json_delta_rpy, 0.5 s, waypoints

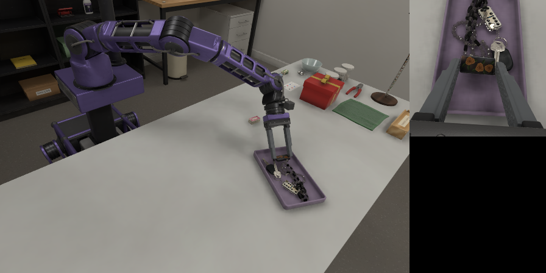R 685 336 794, 63 -33 -71, -47 -88 -1, 49. Camera 950 -297 1370, -55 54 -64, 66 75 6

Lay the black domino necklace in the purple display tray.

{"arm": {"position": {"x": -20.1, "y": 2.8, "z": -21.5}, "rotation": {"roll": -0.1, "pitch": 0.9, "yaw": 0.1}, "grip": 0.52}}
